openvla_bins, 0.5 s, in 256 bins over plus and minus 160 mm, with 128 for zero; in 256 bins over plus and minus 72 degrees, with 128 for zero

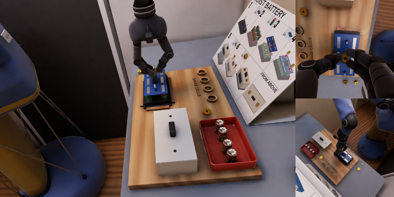R 21 -102 680, 16 74 65, -99 13 9, 7, tips 0 -18 176, 15 10 178, -15 14 178. Base. Camera 515, -15 -76 -64

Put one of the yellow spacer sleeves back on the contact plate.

126 133 122 128 128 128 0 128 127 129 128 129 129 128 129 129 128 128 128
